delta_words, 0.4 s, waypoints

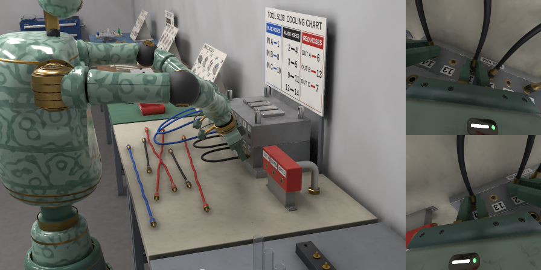R 107 594 1546, 39 88 27, -23 -19 95, 14. L 87 593 1643, 44 89 -9, -22 21 95, 14. Base. Camera 656, -1 32 95, 100 4 0

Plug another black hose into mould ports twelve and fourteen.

R right 14 up 2 away 2 tipaway 0 close 14 L right 14 away 4 tipright 1 close 14 B500500500
